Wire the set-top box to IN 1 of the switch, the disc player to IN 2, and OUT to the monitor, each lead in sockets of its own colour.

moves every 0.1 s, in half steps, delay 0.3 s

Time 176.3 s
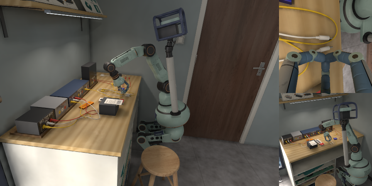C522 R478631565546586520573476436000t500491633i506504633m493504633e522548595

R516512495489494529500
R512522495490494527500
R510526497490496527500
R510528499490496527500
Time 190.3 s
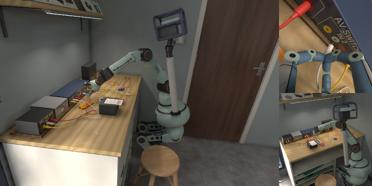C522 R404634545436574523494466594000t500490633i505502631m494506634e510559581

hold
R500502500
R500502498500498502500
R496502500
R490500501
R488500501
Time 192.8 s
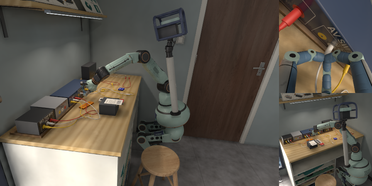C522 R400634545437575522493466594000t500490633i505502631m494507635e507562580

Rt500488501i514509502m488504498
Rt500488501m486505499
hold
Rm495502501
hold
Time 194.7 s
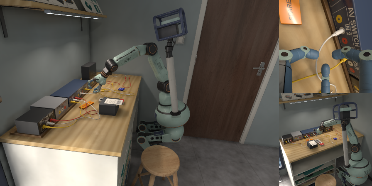C522 R419628552446584490440470574029t500477632i519512633m480511633e526545599

R576500529511430485500
R578498529513430487500
R578500529517428487500
R578500529519428490500
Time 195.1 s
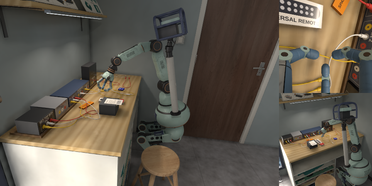C522 R436628559467590473408475530029t500477632i519512633m480511633e535541605

R578500529519430494500
R578500529518430496500
R580500529520428498500
R578502527520428502500
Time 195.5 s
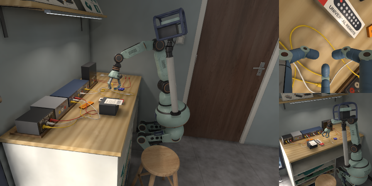C522 R454628565487595472405480476029t500477632i519512633m480511633e541539607

R576506527520428504500
R570520524518430506500
R560534521516434505500
R545536516512448505500
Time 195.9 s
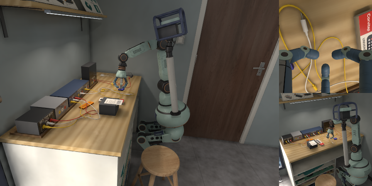C522 R471628571498598482431486429029t500477632i519512633m480511633e551537610

R529530511508462505500
R516518505504480504500
R504504500502494502500
hold
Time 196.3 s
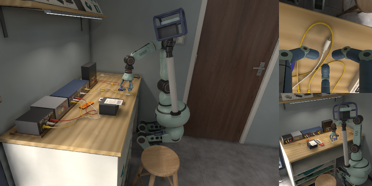C522 R483635576499600492470492405029t500477632i519512633m480511633e556537613

hold
R501514490500500498500t500505500i496497500m505497500
R502526482500498498500
R499530484i496497500m505497500
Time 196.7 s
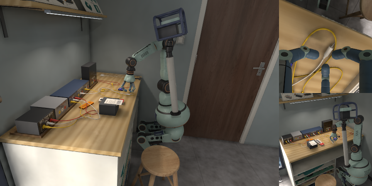C522 R484637576498600493475493403029t500477632i519512633m480511633e557537613

R501528490500498500500t500504500i495497500m505497500
R502520496i495498500m505497500
R500514500t500504500i495497500m505497500
Rt500499500i495497499m505497499
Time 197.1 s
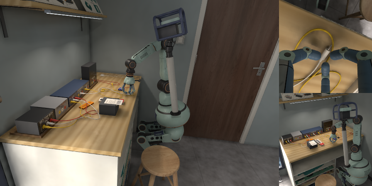C522 R484642573499600494477494403018t500482633i515508633m486508633e552537612

R500504500i500500499m505497499
Rm505496499
R500502500m504496500
R500492500i501500501m504496500
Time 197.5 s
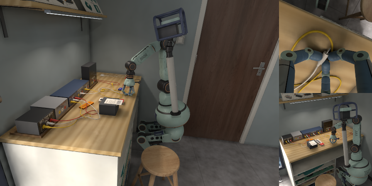C522 R484644573499600494477494403011t500483632i510507633m491506633e552537611

R500486500m505496499
R500488500t500502499m502498498
Rt500507497i494496496m507495493
Rt500511494i488493491m511492488
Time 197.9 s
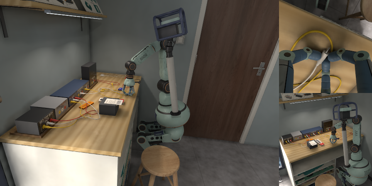C522 R484643573499600494477494403010t500482633i512507632m494504634e552537612

Rt500513492i486492488m515489485
Rm513489486
Rt500513492i487492489m513488487
R500500498
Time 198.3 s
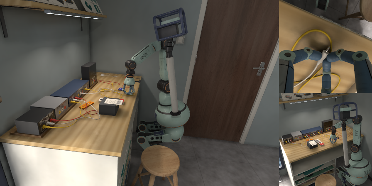C522 R484642573499600494477493403006t500483633i509506631m497505632e553537612

R499500488500508500500
R498500476500516500500
R497500462500524500500
R496498453498530500500
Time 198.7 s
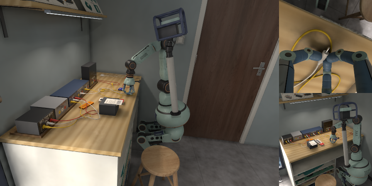C522 R484642573499600494476493403006t500484632i509506631m498506632e552537612

R497498449498534500500
R497500449500534500500
R498504454500532500500
R498506460500528500500
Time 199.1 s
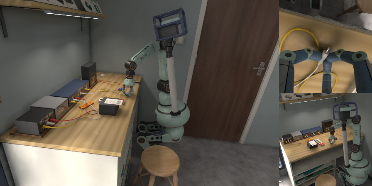C522 R483642562497600494454493411006t500484632i509506631m498506632e548538610

R498510474498520500500
R499512486498514500500
R501508494
R500504498500502500500
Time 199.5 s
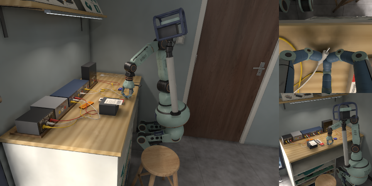C522 R483643554496600495438494422006t500484632i509506631m498506632e543539607

hold
hold
Rm512487487
hold
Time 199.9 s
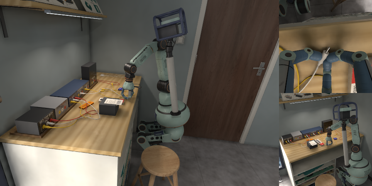C522 R483644553496600495435494425006t500484632i509506632m498506632e542539607

hold
Rt500507496i492495494m507493493
Rt500501500i499499500m501499500
Rt500498500i502501500m498501500
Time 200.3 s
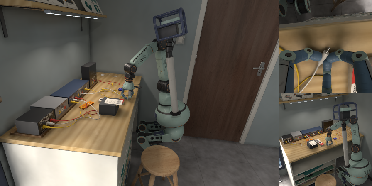C522 R483644553496600495435494425006t500484632i509506632m498506632e542539607

Rt500496500i504502500m497502500
Rt500490501i508504500m487506500
Rt500488500i509505500m480508499
Rt500493500m484505500
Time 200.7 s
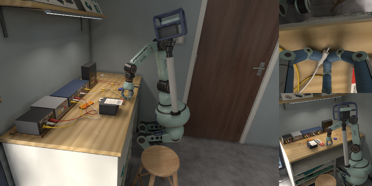C522 R483644553496600495435494425010t500482632i511507632m496507632e542539607

Rt500499500i505502501m492502500
Rt500504501
Rt500504500
Rm500499500
